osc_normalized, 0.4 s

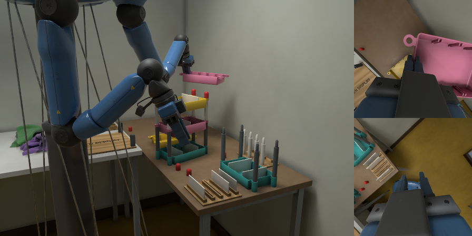R 420 -126 323, 42 12 -90, 26 -97 -1, 34. L 130 789 382, 3 39 -92, 100 -9 0, 7. Base. Camera 707 -977 636, -33 91 -27, 94 34 -1

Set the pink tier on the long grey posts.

[0.000, 0.000, 0.000, 0.000, 0.000, 0.000, 0.27, -0.003, -0.001, -0.001, 0.000, 0.000, 0.000, 0.99, -0.035, -0.038, -0.057]
